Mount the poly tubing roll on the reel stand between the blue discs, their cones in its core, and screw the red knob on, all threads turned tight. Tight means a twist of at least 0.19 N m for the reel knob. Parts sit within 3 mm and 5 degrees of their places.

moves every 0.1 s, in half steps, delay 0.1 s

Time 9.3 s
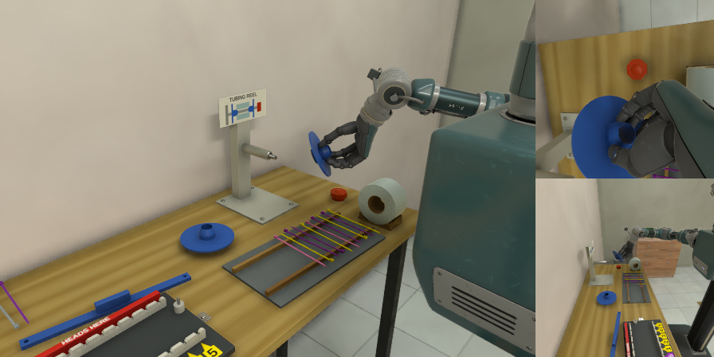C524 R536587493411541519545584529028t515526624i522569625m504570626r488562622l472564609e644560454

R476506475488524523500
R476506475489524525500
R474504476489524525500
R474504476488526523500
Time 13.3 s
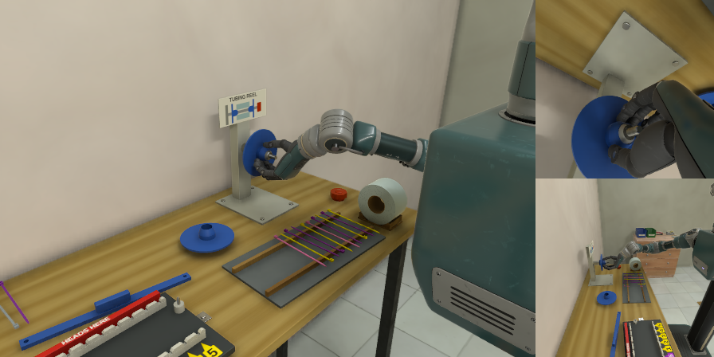C524 R499589496427497569488599491029t515526624i521569625m504569625r488562622l472564609e613585457

R470498523
R478498518e480494505
R486498511e487494506
R490498506e492498502
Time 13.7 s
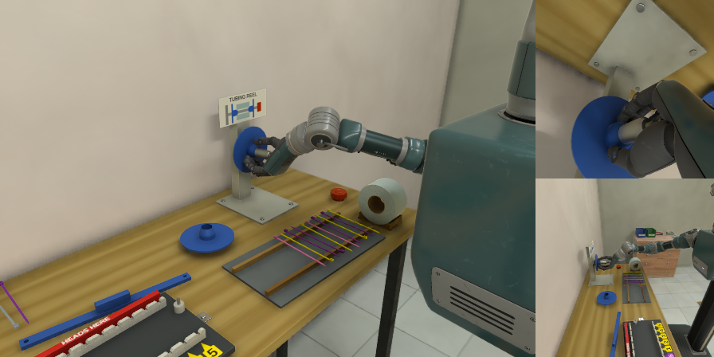C524 R494589501427497569488599492029t515526624i521569625m505569625r488562622l472564609e607584458

R493498504
R496498500
hold
hold
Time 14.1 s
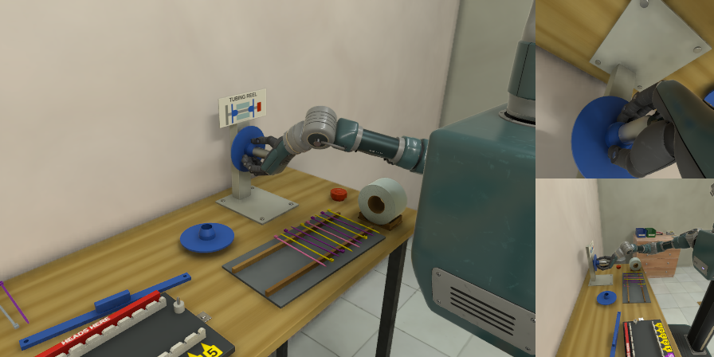C524 R493590502427497569488599492029t515525624i521569625m505569625r488562622l472564609e606584459

Rt501513497i500491498m500494498
Rt501500500i500499500m500499500
Rt500499500i500501500m500501500r500501500l500501500
Rt500499500i499502500m500502500r500502500l500502500
Rt500499500i500502500m500502500r500503500l500503500
Rt500498500i500502500m500503500r500504500l500504500
Rt500491500i500508500m500509500r500511500l500512500
